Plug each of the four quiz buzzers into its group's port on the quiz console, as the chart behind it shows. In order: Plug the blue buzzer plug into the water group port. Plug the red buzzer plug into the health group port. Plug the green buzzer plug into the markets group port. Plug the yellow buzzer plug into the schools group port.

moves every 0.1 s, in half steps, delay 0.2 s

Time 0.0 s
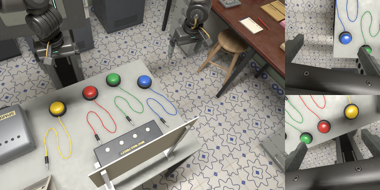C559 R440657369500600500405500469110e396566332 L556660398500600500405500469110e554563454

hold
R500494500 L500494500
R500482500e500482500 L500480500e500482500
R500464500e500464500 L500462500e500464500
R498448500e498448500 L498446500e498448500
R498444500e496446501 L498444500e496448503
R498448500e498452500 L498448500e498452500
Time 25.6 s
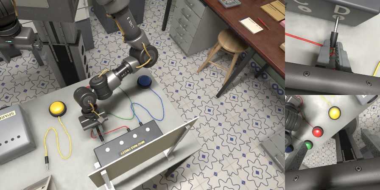C559 R417640362500600500400500500110e363549340 L471730331524588459413501451012e516671404

L556488553
L560488552
L564490549
L563492545
L567496543e538466562
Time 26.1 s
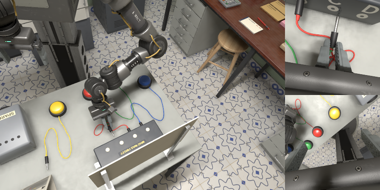C559 R417640362500600500400500500110e363549340 L482727343523588459413500451012e527665415

L568498540e533464561
L570500538e533462557
L570500536e536458550
L572502536e539450538
L570502536e542444529
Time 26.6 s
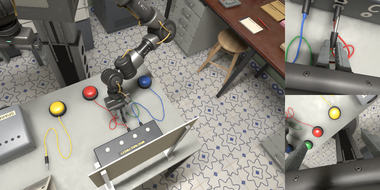C559 R417640362500600500400500500110e363549340 L497726353523588459413500451012e536657431

L565502533
L556500528
L540500521
L520500511
hold
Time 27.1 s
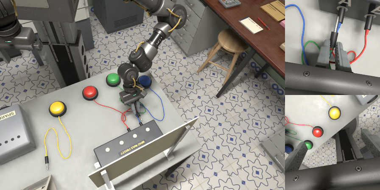C559 R417640361500600500400500500110e363549340 L514727361523588459413500451012e545644438

hold
hold
hold
L512512500511502506500e515484469
L527524501520502511500e519480450
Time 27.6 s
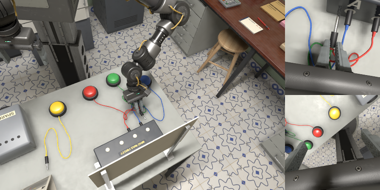C559 R417640361500600500400500500110e363549340 L516727363523588459413500451012e547641438

L533538504529500515500
L522548508533498516500
L512544508526498511500
L505536505516500507520
hold
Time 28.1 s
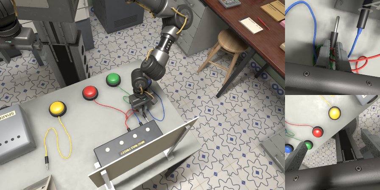C559 R417640361500600500400500500110e363549340 L521733363515595473412500452012e549640430

L500508502
hold
L500498500
L498486502498500498500
L497472505495500497500
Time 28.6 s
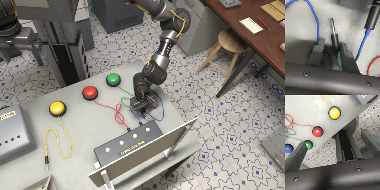C559 R417640362500600500400500499110e363549340 L521738364512597479412500452032e547643427

L494460509484500493500
L492456510476500488503
L490464514471500485500
L492472514473500485500
L498484511482498489500
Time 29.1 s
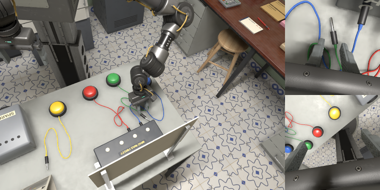C559 R417640361500600500400500500110e363549340 L520732365516594471412500452032e550639432

hold
hold
hold
hold
L498500502
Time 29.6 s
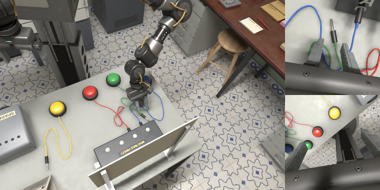C559 R417640361500600500400500500110e363549340 L520728367523588459413500451035e549638440

hold
hold
hold
hold
L499508494500490500491
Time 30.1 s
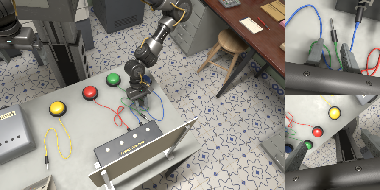C559 R417640362500600500400500500110e363549340 L519728367523588459413500451035e549638440

L498516488500480500500
L499524484500470500500
L501526482500466500500
L503528483500466498500
L504528487500470498500
